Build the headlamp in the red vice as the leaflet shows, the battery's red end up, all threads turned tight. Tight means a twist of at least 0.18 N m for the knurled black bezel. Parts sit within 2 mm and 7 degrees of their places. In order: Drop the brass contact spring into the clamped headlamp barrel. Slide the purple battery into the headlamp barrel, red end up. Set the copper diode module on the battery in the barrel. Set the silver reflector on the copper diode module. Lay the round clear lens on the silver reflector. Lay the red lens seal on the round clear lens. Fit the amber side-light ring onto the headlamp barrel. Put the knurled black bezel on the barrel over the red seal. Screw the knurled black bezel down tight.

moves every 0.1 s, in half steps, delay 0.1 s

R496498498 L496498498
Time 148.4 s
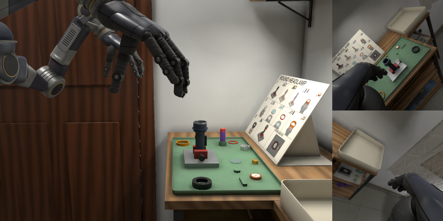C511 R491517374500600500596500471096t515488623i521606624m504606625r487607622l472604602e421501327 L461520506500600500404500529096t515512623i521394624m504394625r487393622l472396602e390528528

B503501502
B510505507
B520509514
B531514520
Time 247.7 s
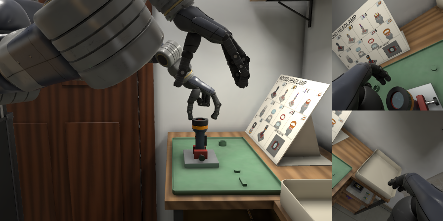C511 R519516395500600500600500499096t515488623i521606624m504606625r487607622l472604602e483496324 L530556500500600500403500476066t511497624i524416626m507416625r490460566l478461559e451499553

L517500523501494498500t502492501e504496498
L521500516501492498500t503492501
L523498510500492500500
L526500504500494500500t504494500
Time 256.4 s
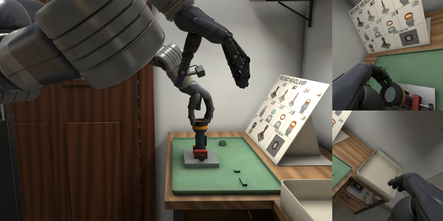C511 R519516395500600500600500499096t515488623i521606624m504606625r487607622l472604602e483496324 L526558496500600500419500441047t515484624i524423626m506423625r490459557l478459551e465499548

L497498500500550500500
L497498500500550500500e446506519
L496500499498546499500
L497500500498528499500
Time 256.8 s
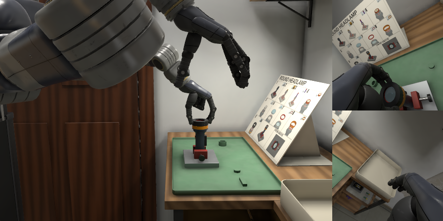C511 R519516395500600500600500499096t515488623i521606624m504606625r487607622l472604602e483496324 L526558496500600501403500475047t515484625i524423626m506423625r490458556l478459551e453501553

L497498500
hold
hold
L496498499500520500500
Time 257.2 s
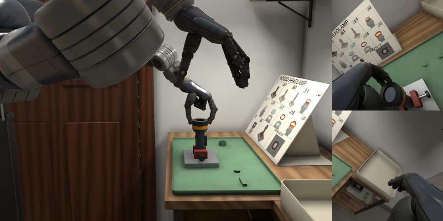C511 R519516395500600500600500499096t515488623i521606624m504606625r487607622l472604602e483496324 L526558496501600500401501487047t515484625i524423626m506423625r490458556l478459551e449502554

L496500499500542500500
L496500499500550500500e469506505
L497498500500550500500
L497500500500550500500
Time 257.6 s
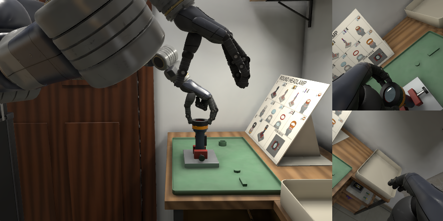C511 R519516395500600500600500499096t515488623i521606624m504606625r487607622l472604602e483496324 L526558496500600500401500511047t515484625i524422626m506423625r490458556l478459551e444503555

L497498500500546500500
L497498500500530500500
hold
Lt499478496r500499500
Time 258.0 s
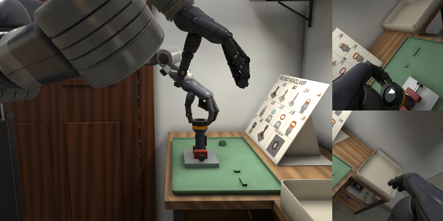C511 R519516395500600500600500499096t515488623i521606624m504606625r487607622l472604602e483496324 L526558496500600500409500541047t516484625i524422626m506423625r490458556l478459551e440506556

hold
L496498499500504500500
L496500499500520500500
L497500500500540500500
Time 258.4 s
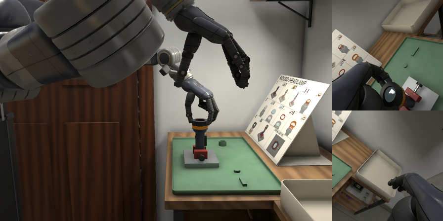C511 R519516395500600500600500499096t515488623i521606624m504606625r487607622l472604602e483496324 L526558496500600500409500543047t515484625i524422626m506423625r490457556l478459551e440507556

L497498500500548500500
L497498500500550500500e518524497
L497500500500550500500
L497498500500548500500
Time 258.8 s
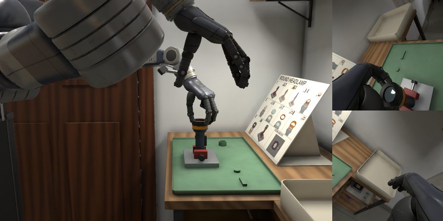C511 R519516395500600500600500499096t515488623i521606624m504606625r487607622l472604602e483496324 L526559496500600500428500569046t515484625i524422626m506423625r490457556l478459551e442512555

L497498500500530500500
hold
hold
L497498500502520501500
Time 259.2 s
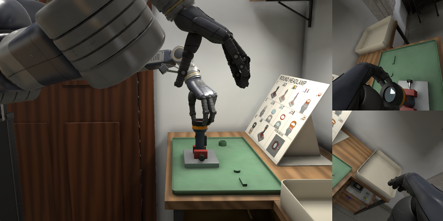C511 R520516395500600500600500499096t515488623i521606624m504606625r487607622l472604602e483496324 L526559496500600499445501583046t516484625i524422626m506423625r490457556l478459551e446516555

L497500500502540501500e533508492
L497500500500548500500t498479496m501512497
L497498500500548500500
L497498500500548500500e543502487
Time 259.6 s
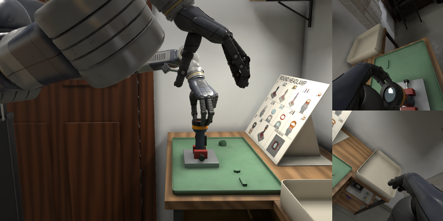C511 R519516395500600500600500499096t515488623i521606624m504606625r487607622l472604602e483496324 L526559496500600500465500594046t517484625i524422626m506423625r490457556l478459551e451518553

L497500500500546500500t496479495
L496498499501530498500
L494498500
Lt494479496i499513498m501510498
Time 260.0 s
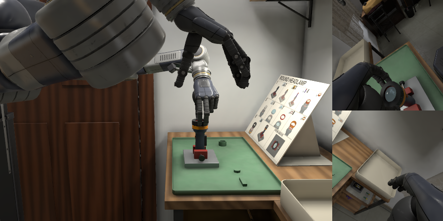C511 R520516395500600500600500499096t515488623i521606624m504606625r487607622l472604602e483496324 L527559496500600499494501600046t518484624i523422626m506424625r490457556l478459551e458518551

hold
L497498500500500500500
Lt493479496m501511497
hold
hold
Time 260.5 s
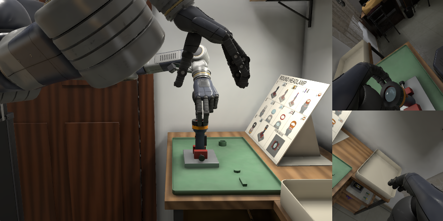C511 R519516395500600500600500499096t515488623i521606624m504606625r487607622l472604602e483496324 L527558496501600499494501600046t517484625i523422626m506423625r490457556l478459551e458518551

L498498499500500500500
hold
L497498500t493479495m501510497
hold
Lt494480496i499512498
Lt497490498i500506499m501505499
Lt501500500i500499500m500500501
Lt500502500i500498500m500498500
Lt500503500i500497500m500497500
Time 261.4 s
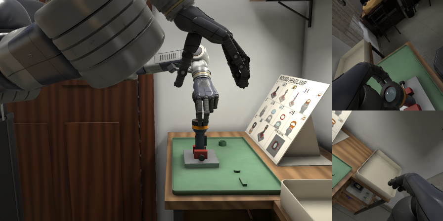C511 R519516395500600500600500499096t515488623i521606624m504606625r487607622l472604602e483496324 L527558496501600499493501600049t517485625i524421626m506422626r490457556l478459551e458519551

Lt499504500i500497500m500497499
Lt499507500i500494500m500493500r500501502l500501501
Lt499505500i500496500r500503504l500501503
Lm500496500r500502506l501502506
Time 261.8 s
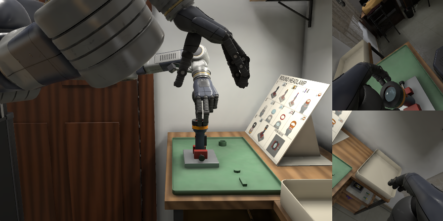C511 R519516395500600500600500499096t515488623i521606624m504606625r487607622l472604602e483496324 L527558496500600499494501600060t516491625i524416626m506416626r490458557l478459551e458518551

Lr500501503
Lr500500502
L496486499r500500502l500500502
L496464499502502501500t500499500l500500502
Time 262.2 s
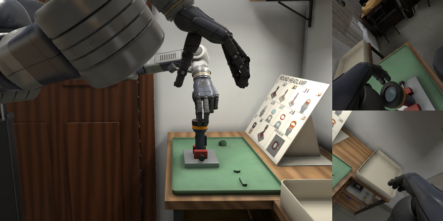C511 R519516395500600500600500499096t515488623i521606624m504606625r487607622l472604602e483496324 L527558496500600499494501600063t515492625i524415626m506414625r490460562l479461557e458518551

L483442507502494501500r500500502
L467426517500482500500r500500502l500500502e463462515
L447422528500474500500r500500502e434462522
L433430535500472500500r500500502e418468522
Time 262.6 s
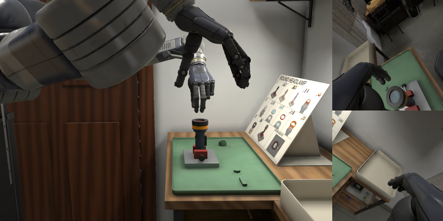C511 R520516395500600500600500499096t515488623i521606624m504606625r487607622l472604602e483496324 L522545499500600500485500599062t515492625i524415626m506414625r490460565l479461559e454513553

L438446531500478500500
L455460522500484500500
L474474512502490501500
hold
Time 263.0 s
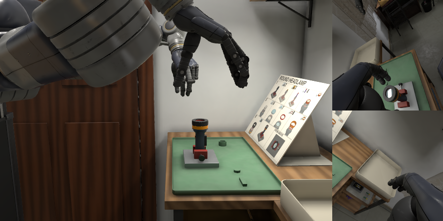C511 R519516395500600500600500499096t515488623i521606624m504606625r487607622l472604602e483496324 L510534505501600500470500595062t515492625i524415626m506414625r490460566l478461560e439508556

hold
hold
hold
hold
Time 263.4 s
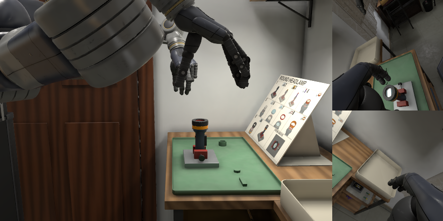C511 R519516395500600500600500499096t515488623i521606624m504606625r487607622l472604602e483496324 L510534505500600500469500595062t515492625i524415626m506414625r490460566l478461560e437507556

hold
L498498499
hold
hold
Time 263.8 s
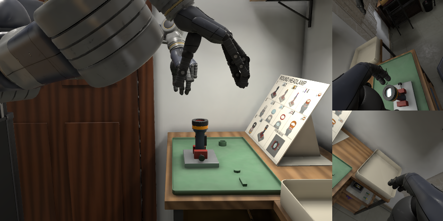C511 R519516395500600500600500499096t515488623i521606624m504606625r487607622l472604602e483496324 L510534505500600500469500595062t515492625i524415626m506414625r490460566l478461560e437507556

hold
hold
hold
hold
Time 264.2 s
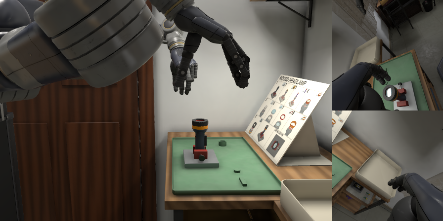C511 R519516395500600500600500499096t515488623i521606624m504606625r487607622l472604602e483496324 L510534505500600500469500595062t515492625i524415626m506414625r490460566l478461560e437507556

done
